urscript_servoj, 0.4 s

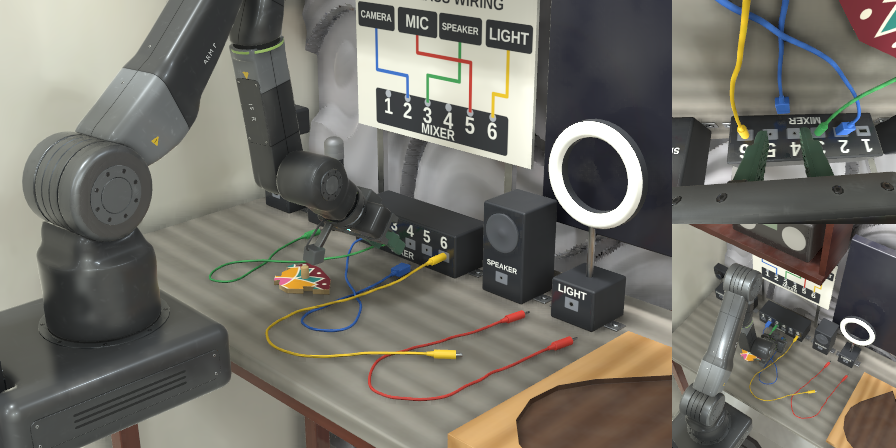R joints -7 54 117 -1 -38 0, 557 2 65, 73 11 -68, -15 99 -1, 33. Torso joints 467. Base. Camera -447 -1090 679, 59 72 -36, 76 -65 -3
servoj([-0.1291, 0.9433, 2.0399, -0.0235, -0.6700, -0.0022])
rq_move(178)
set_torso([0.467])
set_base([0.000, 0.000, 0.0000])

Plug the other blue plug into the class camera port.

servoj([-0.1255, 1.0342, 1.9607, -0.0366, -0.6829, 0.0117])
set_base([0.000, 0.000, 0.0001])
